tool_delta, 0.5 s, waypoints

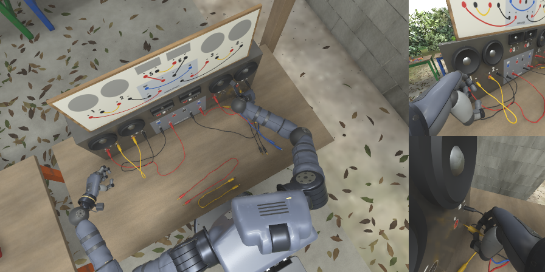R 197 1248 604, -24 88 40, 90 6 43, 0, tips 19 36 106, 18 56 109, 7 45 63, -10 43 56, -22 42 51. L -423 1151 157, 43 81 40, 26 31 -91, 12, tips 17 -28 106, 17 -66 108, 7 -44 74, -10 -40 66, -21 -39 60. Base. Camera 1355, 0 96 29, 100 0 0

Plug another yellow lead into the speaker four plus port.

R506500505500500500501t503525482i506475480m500499500r499500500l500500500 L501500500500500500499t500500500i500500500m500500500r500500500l501500500 B500500500
